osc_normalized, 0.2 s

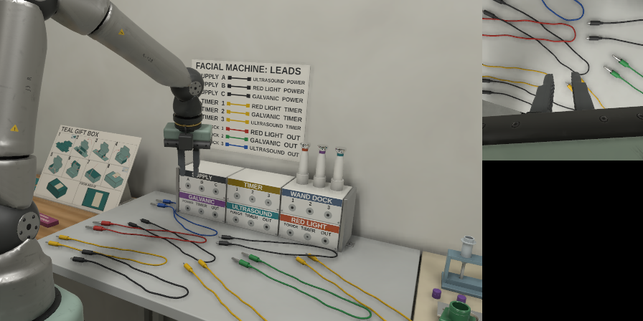R 483 -38 229, 19 11 -98, 50 -87 0, 23. Base. Camera -277 -660 509, 82 51 -25, 53 -84 4

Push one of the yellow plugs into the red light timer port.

[0.114, -0.231, -0.130, 0.032, -0.042, 0.133, 0.59, 0.000, 0.000, 0.000]
